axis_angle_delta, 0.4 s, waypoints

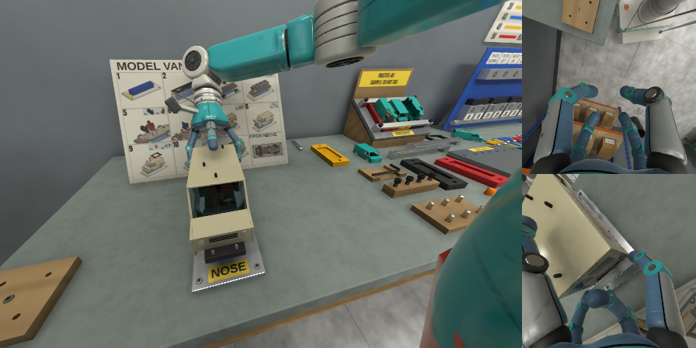R 468 -205 70, -52 25 -82, 74 -35 -58, 67, tips 0 -98 105, 44 0 128, 0 -17 79, -43 0 125. L 353 279 240, 0 0 -100, -78 -62 0, 44, tips 0 29 123, 29 0 123, 0 -28 123, -29 0 123. Base. Head -41 32. Camera 144 -58 253, 64 -55 -53, -65 -76 0

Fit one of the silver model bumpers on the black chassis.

right position: -0.1 0.0 -0.3; rotation: 0.18 -0.96 -0.23 0.1; gripper: 6.7; thumb: 0.0 0.0 0.0; index: -1.5 0.0 -0.1; middle: 0.0 0.0 0.0; ring: 1.5 0.0 -0.2
left position: 0.0 0.0 0.0; gripper: 4.4; thumb: 0.0 0.0 0.0; index: 0.0 0.0 0.0; middle: 0.0 -0.1 0.1; ring: -0.1 0.0 0.0
base: 0.0 0.0 0.0
